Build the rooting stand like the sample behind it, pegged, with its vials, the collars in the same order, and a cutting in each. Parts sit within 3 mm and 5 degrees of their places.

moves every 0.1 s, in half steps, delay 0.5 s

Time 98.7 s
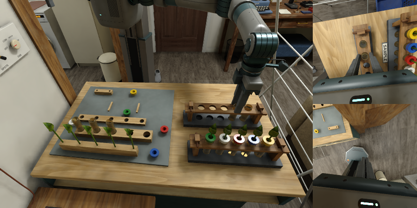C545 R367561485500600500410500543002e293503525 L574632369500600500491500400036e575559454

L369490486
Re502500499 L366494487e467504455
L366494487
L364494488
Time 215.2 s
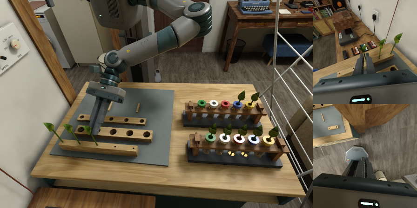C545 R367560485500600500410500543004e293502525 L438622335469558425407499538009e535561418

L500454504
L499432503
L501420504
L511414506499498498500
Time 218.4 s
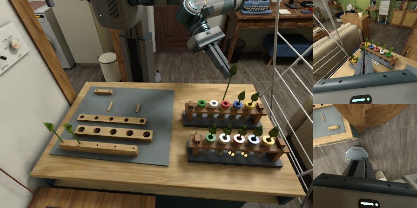C545 R367560485500600500410500543004e293503525 L560593370550557435421500439004e586560474

L498504505499500498500
L496512506499500496500
L495522504
L497528503
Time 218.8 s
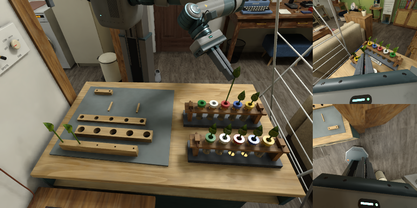C545 R367561485500600500410500543004e293503525 L562596371552557437423500436004e586560475

L499544503
L499558503
L499570503
L499572503
L500568504
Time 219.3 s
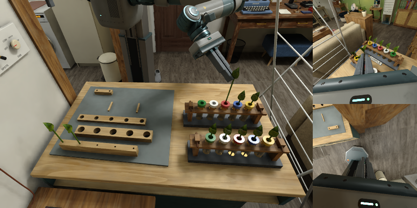C545 R367560485500600500410500543004e293503525 L562598371553556437423501436004e586560474

L499560503
L500548504
L497536503
L499526503
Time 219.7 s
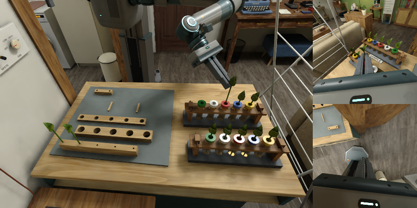C545 R367560485500600500410500543004e293503525 L562607371553556437423501436004e585560474

L499520503
hold
L499504503
hold
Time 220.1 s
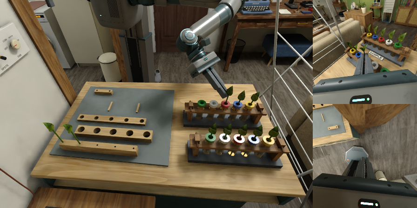C545 R367560485500600500410500543004e293503525 L562618371553556437423501436004e585560472

hold
L499496503497500499516
hold
hold
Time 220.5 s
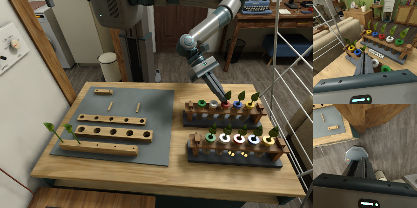C545 R367560485500600500410500543004e293503525 L562623371553556437423501436004e584560471

L499498503500500500500
L496498506
L486494519
L472488537
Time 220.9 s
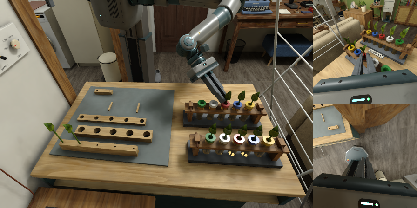C545 R367560485500600500410500543004e293503525 L562623371554555436423500436020e584560470

L457484554e500506506
L446482563
L427482555500506500500
L407484537500512500500
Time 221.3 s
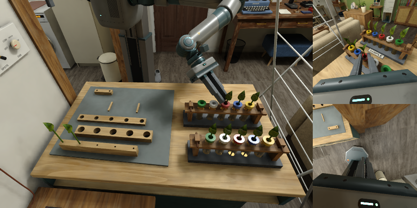C545 R367560485500600500410500543004e293503525 L562623371554555436423500436020e584560470

L387490509498520501500
L374492482498526501508
L368494467497532499500
L364494462497534499500
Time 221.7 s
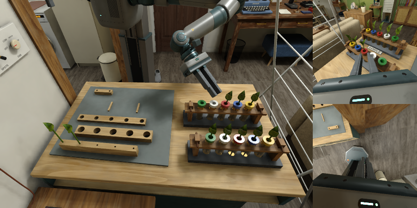C545 R367560485500600500410500543004e293503525 L554621379553555436423500436020e584560471

L364494462496534500500
L364494462496534501500
L363494460496534501500e440492421
L363494460498534501500
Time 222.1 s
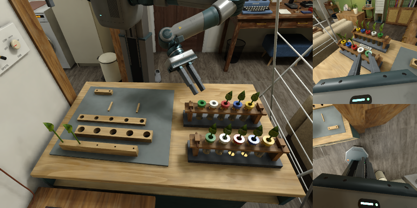C545 R367560485500600500410500543004e293503525 L536619380545555430416500446028e581560463

L362494463498534501500
L363494465498534501500
L363494465496536500500
L363492465496536500500e432494439
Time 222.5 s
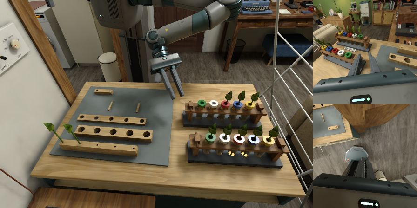C545 R367560485500600500410500543004e293503525 L513619373531553421407499463028e572559449

L363492465496534500500e431492441
L363492465496534501500e430490444
L363494465496534501500
L363494465496534501500
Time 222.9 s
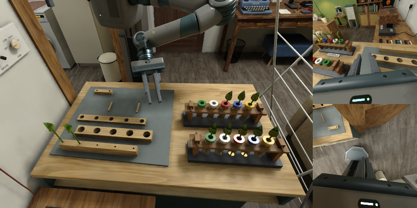C545 R367561485500600500410500543004e293502525 L490618366515552416402499482028e562558437

L364494466496536501500
L364492466496536501500
L364492468496534501500
L370492471497532499500e429492464
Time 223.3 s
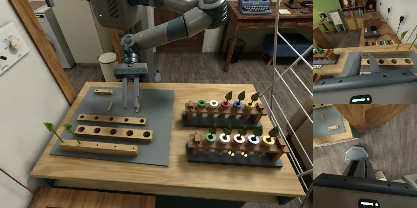C545 R367560485500600500410500543004e293503525 L467618359498550414400499502028e550557427

L392494477498528501500e439492471
L420494483498522501500
L453494491
hold
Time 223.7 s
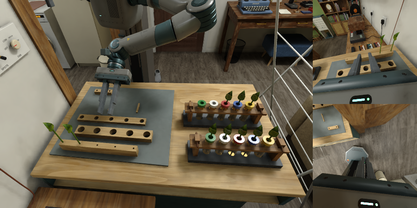C545 R367560485500600500410500543004e293502525 L444617352480549415402499522028e539557419

hold
hold
L501498502
hold
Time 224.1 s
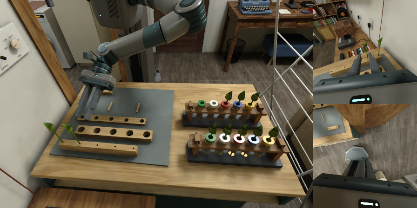C545 R367560485500600500410500543004e293502525 L426616348468548418407499536028e528556414

hold
hold
L501498502
hold
L501498502
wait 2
L496506489
L490514476
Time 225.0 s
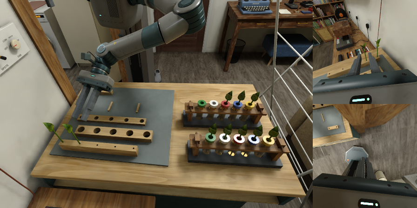C545 R367560485500600500410500543004e293502525 L425616347466548419407499538028e527556414

L483520464499500498500
L481524458
L482522460
L485518467
L492510480
hold
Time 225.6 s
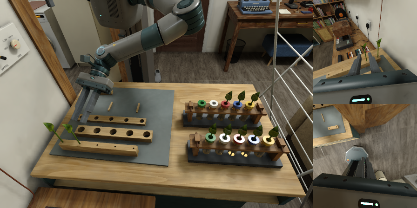C545 R367560485500600500410500543004e293502525 L424618345466548419407499538028e526556413

hold
L499498503500500500482
hold
hold
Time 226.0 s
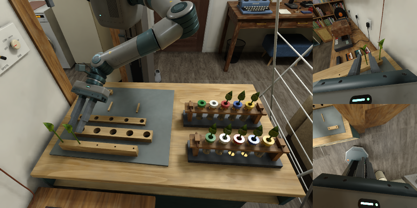C545 R367561485500600500410500543004e293502525 L421622337467548419407499538028e521559411

hold
L501496504498500501497
hold
hold
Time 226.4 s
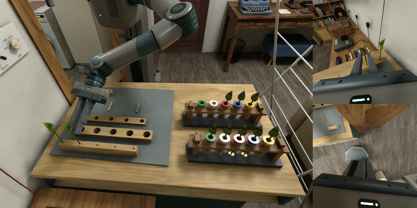C545 R367560485500600500410500543004e293502525 L421622337467548419407499538009e520559411

L501498502500500500500
L501494502
L501478502
L501454502
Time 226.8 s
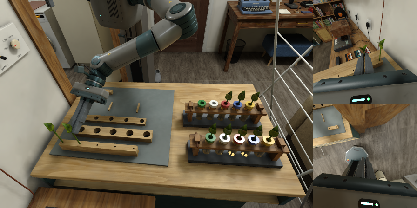C545 R367560485500600500410500543004e293502525 L421622337466547419407499538005e520559411

L501432502
L501418502
L503414503e509446505
L511412506500498500500
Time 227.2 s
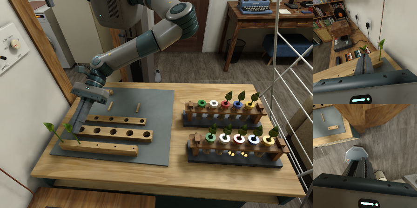C545 R367560485500600500410500543004e293502525 L421622337466547419407499538004e520559411

L539420510500490500500
L570432519500482500500
L604454527499476498500
L627472531499472498500
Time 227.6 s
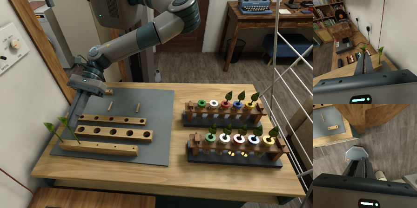C545 R367560485500600500410500543004e293502525 L421612337466547418407499538004e522554412

L638486533499468498500
L641490534500466500500
L642492536500466500500e573504542
L642490536500466500500e572504544
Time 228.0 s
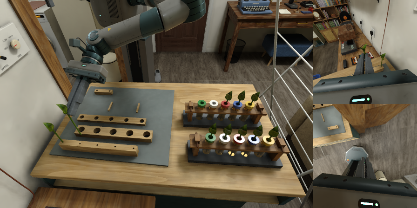C545 R367561485500600500410500543004e293503525 L428599339471547417405499532004e526546414

L642490536499466498500e568506546
L642490536499466498500e567510549
L642490538499466498500e566514551
L642490538500464500500e565512554
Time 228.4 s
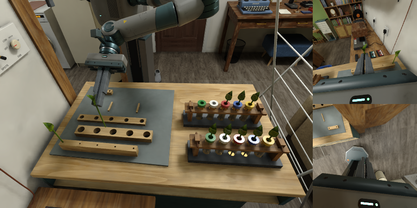C545 R367560485500600500410500543004e293503525 L454596345489547413401499512004e543546422

L642490538500464500500
L640490538500466500500
L641488540499466498500
L641488540499466498500
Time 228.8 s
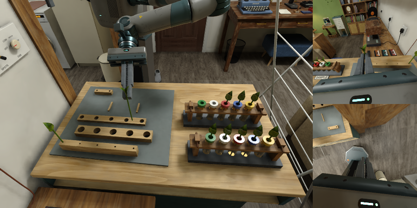C545 R367561485500600500410500543004e293503525 L475595350504547412400500496004e552547429

L641490540499466498500
L639490541499466498500
L639490541499466498500
L639490541499466498500
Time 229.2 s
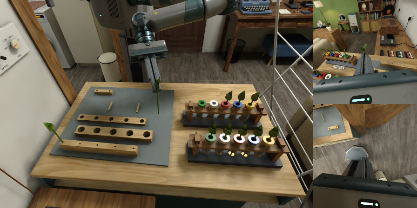C545 R367560485500600500410500543004e293503525 L499594356521547414403499476004e563550439

L637492542500466500500
L630496540500466500500
L600512533500472500500
L563526522499480498500
